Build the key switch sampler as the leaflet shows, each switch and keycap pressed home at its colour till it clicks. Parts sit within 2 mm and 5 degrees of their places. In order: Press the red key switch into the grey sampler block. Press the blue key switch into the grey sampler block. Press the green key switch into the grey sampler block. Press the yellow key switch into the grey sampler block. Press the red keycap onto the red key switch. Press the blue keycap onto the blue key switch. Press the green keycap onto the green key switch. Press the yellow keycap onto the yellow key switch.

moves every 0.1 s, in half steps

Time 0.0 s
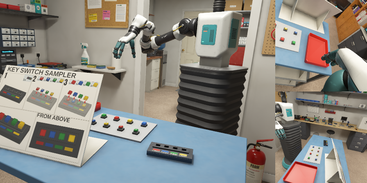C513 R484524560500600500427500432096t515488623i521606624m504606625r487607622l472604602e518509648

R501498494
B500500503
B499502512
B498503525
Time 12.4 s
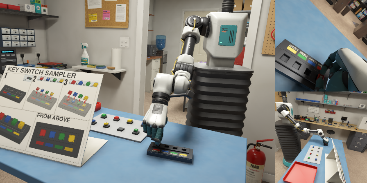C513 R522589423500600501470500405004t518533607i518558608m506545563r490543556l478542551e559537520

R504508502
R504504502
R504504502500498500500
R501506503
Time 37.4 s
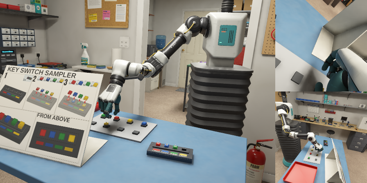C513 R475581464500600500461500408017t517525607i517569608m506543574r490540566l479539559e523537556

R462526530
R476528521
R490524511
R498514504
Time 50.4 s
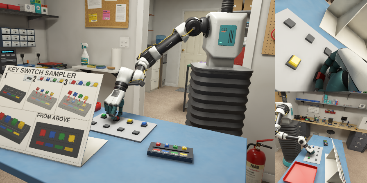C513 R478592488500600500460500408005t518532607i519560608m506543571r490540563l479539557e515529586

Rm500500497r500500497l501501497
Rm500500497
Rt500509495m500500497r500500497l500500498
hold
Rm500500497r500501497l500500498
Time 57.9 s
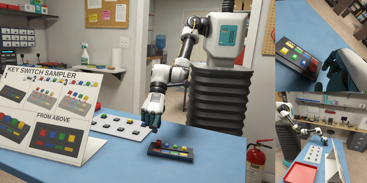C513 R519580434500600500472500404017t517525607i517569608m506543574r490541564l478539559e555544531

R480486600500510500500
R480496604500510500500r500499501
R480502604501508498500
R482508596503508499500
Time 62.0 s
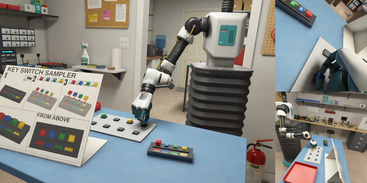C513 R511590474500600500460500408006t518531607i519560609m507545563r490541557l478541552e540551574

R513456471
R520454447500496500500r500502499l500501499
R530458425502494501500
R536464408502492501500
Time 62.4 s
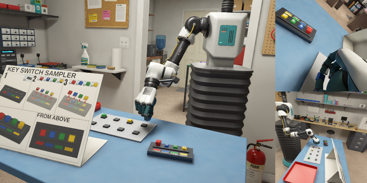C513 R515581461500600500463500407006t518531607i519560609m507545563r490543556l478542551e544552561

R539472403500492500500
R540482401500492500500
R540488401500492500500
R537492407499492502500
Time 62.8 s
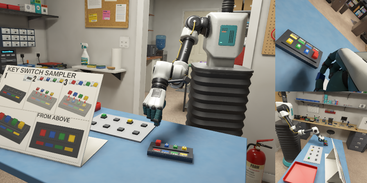C513 R523579440501600501469501405006t518531607i519559609m507545563r490543556l478542551e555549538

R534494416497492501500
R530496428497494501500
R525496439499494502500
R520500452
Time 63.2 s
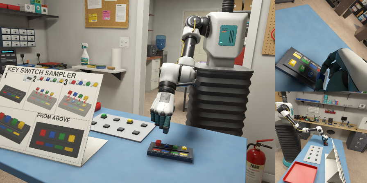C513 R528578425500600501474501404006t518531607i519559609m507545563r490543556l478542551e562541523

R516506465498498499500
R512510481498498499500
R505510494
hold
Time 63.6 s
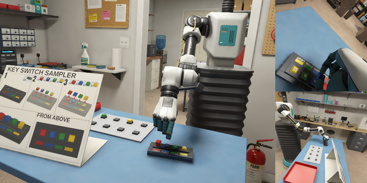C513 R530581421500600500475500403006t518531607i519559609m507545563r490543556l478542551e563538519

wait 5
R501496503
hold
hold
hold
R500504504
R498514504500502500500
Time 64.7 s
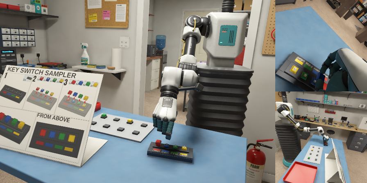C513 R529582421500600500475500403006t518531607i519559609m507545563r490543556l478542551e563538519

R498520504
R498516504
R500512504
R501510503
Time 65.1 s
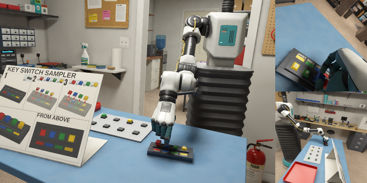C513 R529586421500600500474500403006t518531607i519559609m507545563r490543556l478542551e563538519

R504508502
R504506502
R504506502
R502504501499498502500
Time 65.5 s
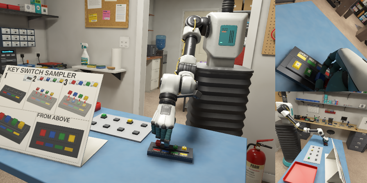C513 R529588421500600500474500403006t518531607i519560609m507545563r490543556l478542551e563538519

hold
hold
R503506504
R503510504
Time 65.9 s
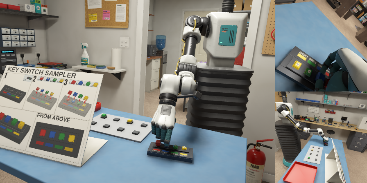C513 R529588421500600499475499403006t518531607i519560609m507545563r490543556l478542551e563538519

R503514504
R503516504
R501516503
hold
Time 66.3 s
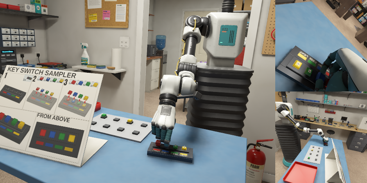C513 R529589421499600499475499403006t518531607i519560608m507545563r490543556l478542551e563538519

hold
R501510503503500499500t500507497i501492496
R503506504t500503499i500497499
R501502503t500499500i500501500
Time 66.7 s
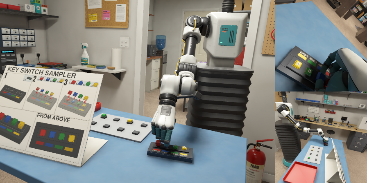C513 R529589421500600500475500403006t518531607i518560608m507545563r490543556l478542551e563538519

R501498503t500496501i500503500
Rt500494501i500505500
R503494504t499491501i499510500m500499505r500498504l500498503
R504484502t499496499i499507499m500500506r500499504l501497505
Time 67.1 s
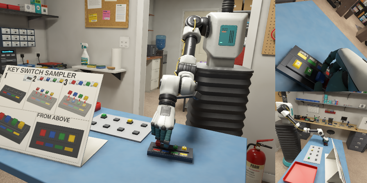C513 R529589421500600500475500403017t518524608i518567608m507544566r490542558l478541552e563538519

R503474504t499499499m500500506r500498507l501497505
R494464512i499500500m500500506r500500504l501499505
R483458525m500499505r500500504
R465460542500502500500t500501500r500500502l500500503
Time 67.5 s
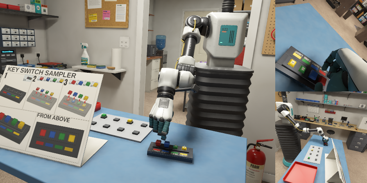C513 R526582424500600500474500403017t517524607i517569608m507543573r490541563l479539558e561540521

R449468559500504500500r500500502
R435478574500504500500
R430486579500504500500r500499501
R430492579501506498500r500499501
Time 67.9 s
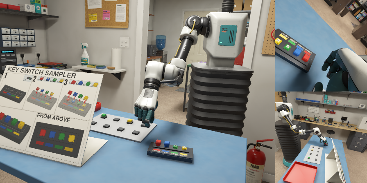C513 R512578440500600500471499404016t517525607i517569608m507543574r490541565l478539559e550545534

R432496580501506498500m500500501
R431496581500504500500r500500501
R431496581500504500500
R430496579500504500500
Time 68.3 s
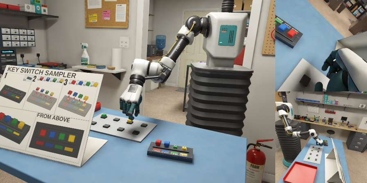C513 R497578457500600500468500405016t517525607i517569608m507543575r490540566l478539559e535544552

R429496580500506500500
R429496580
R432496580500504500500
R430500579500506500500
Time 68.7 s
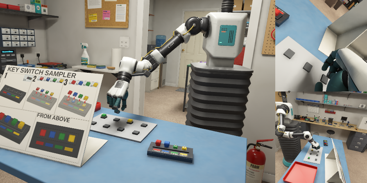C513 R482578474500600500465499406016t517525607i517569608m507543575r490540566l478539559e519534571

R430502579
R435506574501504498500
R443512567500504500500
R453518557500504500500
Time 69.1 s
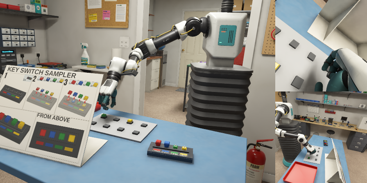C513 R468581489500600500462500408016t517525607i517569608m507543575r490540566l478539559e506516585

R462522543
R474526529502502501500
R485528521502502501500
R494522511
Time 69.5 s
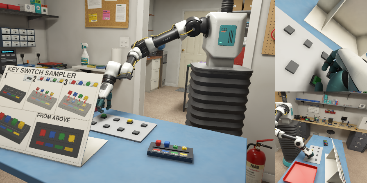C513 R463587495500600500460500408016t517525607i517569608m507543575r490540566l478539559e506514587

R501514503
hold
hold
hold
R499502502
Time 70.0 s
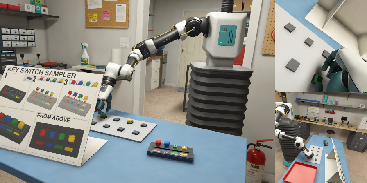C513 R463588495500600500460500408016t517525607i517569608m507543575r490540566l478539559e507516587

R497508501
R497512501
R500512500t501505500i501495500
R502510501
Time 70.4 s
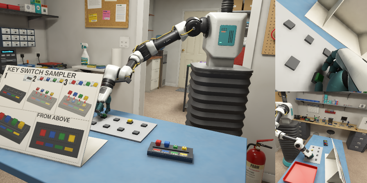C513 R462591495500600500460500408015t517526607i517568608m507543575r490540566l478539559e509520586

R504506500i501495500
R504502500t500502500i501495500
Ri500495500
Rt499501500i500495500
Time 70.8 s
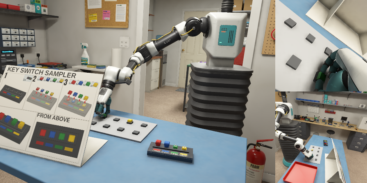C513 R462593495500600500460500408007t518530607i518561608m507543575r490540566l478539559e509521585

Ri500499499
Rt500502498i500497498m500500499r500500499
Rt501506496i501494496m500500497r500500497l501500498
Rt501508496i501491496
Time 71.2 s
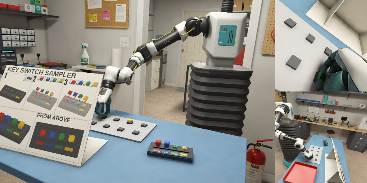C513 R462593495500600500460500408006t518531606i518560608m507543573r490540565l479539559e509521585

Ri502491496m500500497r500500497l501501497
Rt500509496i502489495m500500497r500500497
Rm500500497l501500498
Rm500500497r500500497l500500498
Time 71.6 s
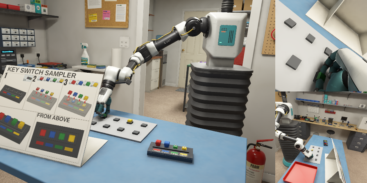C513 R462592495500600500460500408005t518532607i518560608m507543569r490540562l479540556e509521585

R503498499m500500497l500500498
hold
Rm500500497r500501497l500501498
hold
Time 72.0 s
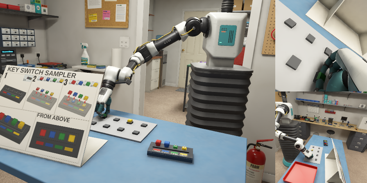C513 R462592495500600500460500408005t518532607i518560609m507543566r490541558l479540553e509521585

hold
R503488499m500501498r500501498l500501498
R504476497
R513462489
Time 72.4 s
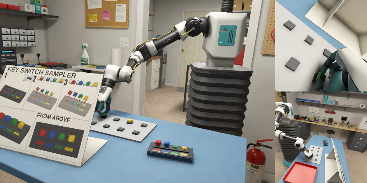C513 R463590495500600500460500408006t518532607i518560608m507544563r490542556l478541551e508519586

R527454478m500501499r499502499
R546452459500498500500
R562456442500496500500
R572466429500496500500
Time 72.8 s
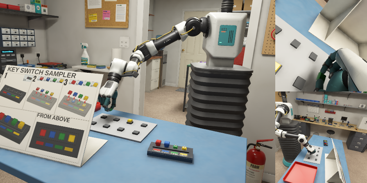C513 R472581485500600500462500408006t518532607i518560608m507545563r490543556l478542551e508519584

R579474421500496500500
R582482421500494500500
R582488421
R583492421500496500500
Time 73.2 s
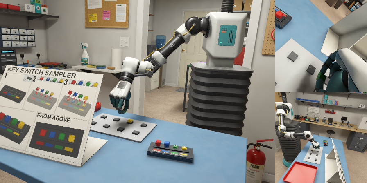C513 R489578468500600500465500406006t518532607i518560608m507545563r490543556l478542551e521537569

R581496422500494500500
R581498422
R581498422499496502500
R581496422499496502500
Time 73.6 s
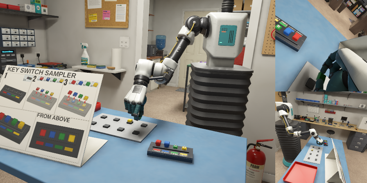C513 R506578451500600500468500405006t518532607i518560608m507545563r490543556l478542551e538546550

R581496422500494500500
R580496424500494500500
R580496424
R578496428499496502500
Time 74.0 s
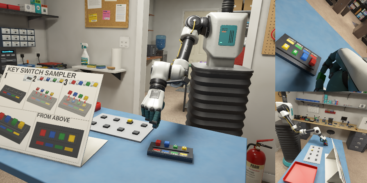C513 R522578434500600500471501404006t518532607i518560608m507545563r490543556l478542551e555545532

R572496434499496502500
R561496444499496502500
R553498451
R542502463498498499500
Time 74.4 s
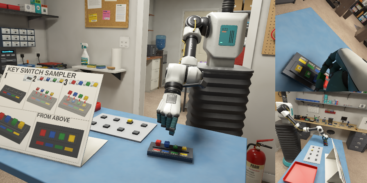C513 R534579422500600500474500403006t518532607i518560608m507545563r490543556l478542551e565540521

R533506472498498499500
R519510485
R509510496
R504506502
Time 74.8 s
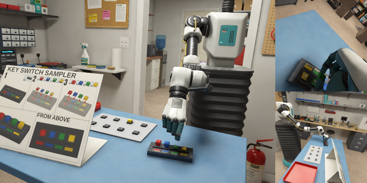C513 R537581419500600500475500403006t518532607i518560608m507545563r490543556l478542551e568538518

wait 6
R501496503
hold
hold
hold
R501504503
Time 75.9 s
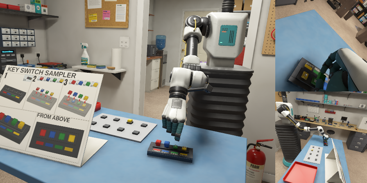C513 R537581419500600500475500403006t518532607i518560608m507545563r490543556l478542551e568538518

R498514504
R498518504
R498518504500498500500
R501514503
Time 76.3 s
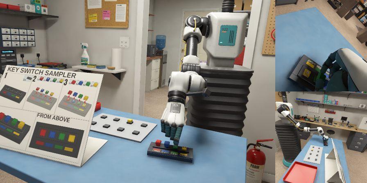C513 R536586419500600500475500403006t518532607i518560608m507545563r490543556l478542551e568539518

R501510503
R504506502
R503506504
R504504502
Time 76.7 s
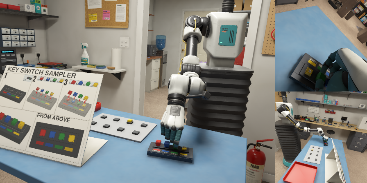C513 R536588420500600500475500403006t518532607i518560609m507545563r490543556l478542551e568539519

R502504501
hold
hold
R503504504
R501508503
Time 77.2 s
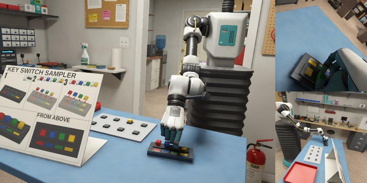C513 R536589419500600500475500403006t518532607i518560609m507545563r490543556l478542551e568538518

R503512504
R503514504
R503514504
hold
hold
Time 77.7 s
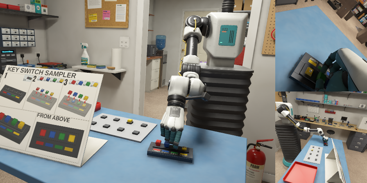C513 R536589419500600499475499403006t518532606i518560608m507545563r490543556l478542551e568538518

R503508504t500504498i501494497
R503504504t500500501i500499500
R503502504t500497500i500502500
R503498504t500495501i500504500
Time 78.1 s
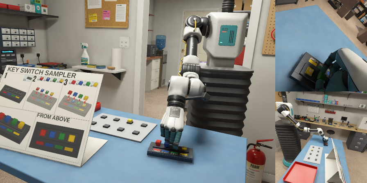C513 R536589419500600500475500403008t518530606i518562608m507545563r490543556l478542551e568538518

Rt500492501i499509500m500499503r500499502l500499501
R504492502t500495500i499508499m500499507r501496504l501497503
R504484502t499498499i499505499m500498507r500499505l501498505
R501476503i500501499m500499507r500499503
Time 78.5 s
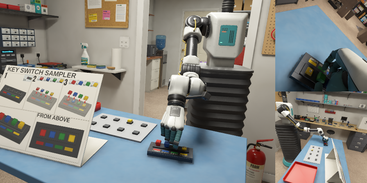C513 R537588420500600500475500403017t517525606i517570607m507543569r490541560l479539555e568539519

R494464511500502500500i500499500m500500505r500500506l500500502
R485458524l500501503
R472460546500504500500r500499505
R459466567500504500500r500500502l500500503
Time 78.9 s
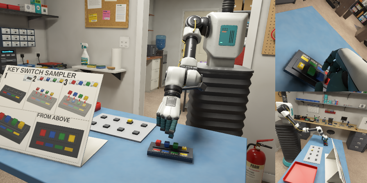C513 R532581426500600500473500404017t517525606i517569607m507544574r490540566l478540558e565542523

R448476579500506500500
R445484584500506500500m500500501
R443492588500506500500
R443494588500506500500
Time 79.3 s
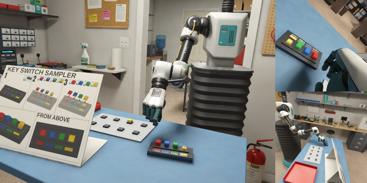C513 R520578444500600499469499405017t517525606i517569607m507544574r490540566l478539559e555549538

R442496587503506499500
R442498587503506499500
R442500590500506500500
R444502586500506500500
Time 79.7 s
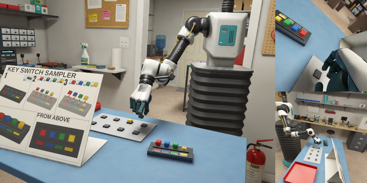C513 R507579463500600500465500406017t517525606i517569607m507544574r490540566l478539559e539549559

R448508579500506500500
R454514571500506500500
R463518559
R471522548500504500500
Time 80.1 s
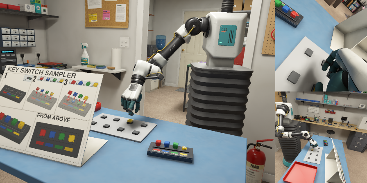C513 R498582477500600500461500408017t517525606i517569607m507544574r490540566l478539559e525540577

R479526532
R487528520
R495522509
R499514502
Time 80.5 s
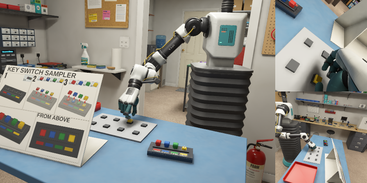C513 R495588481500600500460500408017t517525606i517569607m507544574r490540566l478539559e523538583

R501506498
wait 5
R503498499
hold
hold
hold
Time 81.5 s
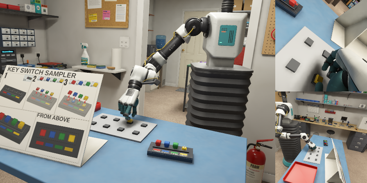C513 R495589481500600500460500408017t517525606i517569607m507544574r490540566l478539559e524539582

R498500499
R496504500
R497510501
R499512502t501505500i501495500
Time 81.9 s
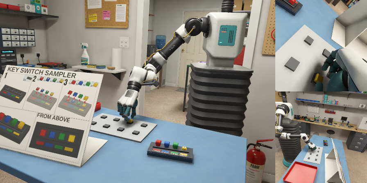C513 R494591481500600500460500408016t517525606i517569607m507544574r490540566l478539559e524539582

R502510501
R503506499
R503502499i500495500
Rt500501500
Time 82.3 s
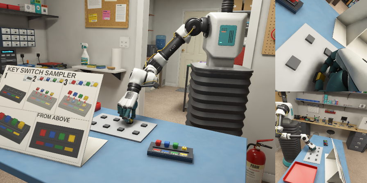C513 R494592481500600500460500408008t518530606i518562608m507544574r490540566l478539559e525540581

Rt500501500i500495500
R502498501t500503500i501495500
Rt500504500i501495500
Rt500501499i500499499
